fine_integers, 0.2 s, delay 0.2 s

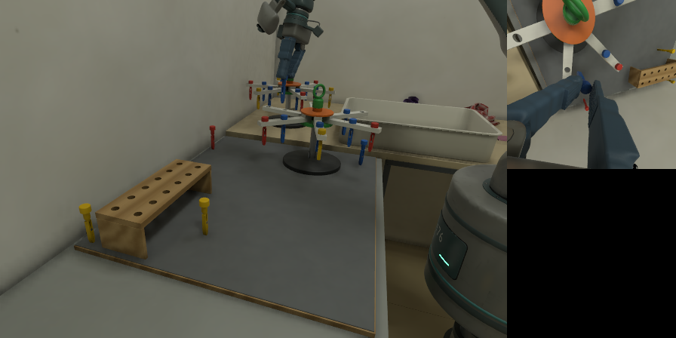R 572 -325 275, 16 26 -95, 51 80 31, 17. Base. Camera 485 648 409, 15 -90 -41, -98 -18 3
57155,-32458,27472,8396,29056,4584,1688,0,0,0

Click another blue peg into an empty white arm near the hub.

57021,-34603,26207,8308,29047,4551,814,2,-6,-3
